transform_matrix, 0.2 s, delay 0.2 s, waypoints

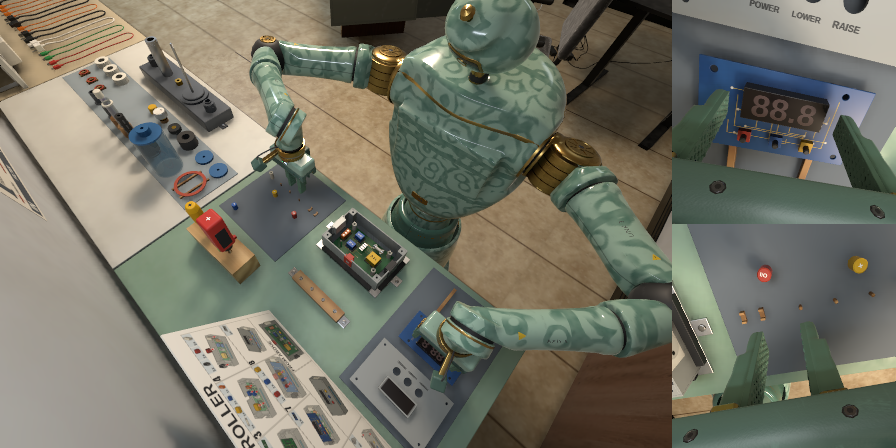R 450 -229 968, 0 1 -100, 4 -100 -1, 28. L 514 284 905, 0 0 -100, 0 -100 0, 86. Base. Camera 739 198 1616, -36 -35 -86, -70 72 0
right matrix: 0.999 0.038 0.002 0.450 0.038 -0.999 0.006 -0.229 0.002 -0.006 -1.000 0.968; gripper: 0.028
left matrix: 1.000 -0.001 0.002 0.514 -0.001 -1.000 0.004 0.284 0.002 -0.004 -1.000 0.905; gripper: 0.086
base: 0.000 0.000 0.000

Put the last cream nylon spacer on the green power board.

right matrix: 0.980 -0.201 -0.005 0.448 -0.201 -0.980 0.000 -0.342 -0.005 0.001 -1.000 0.958
left matrix: 1.000 0.001 0.000 0.514 0.001 -1.000 0.000 0.284 0.000 0.000 -1.000 0.905
base: 0.000 0.000 -0.001
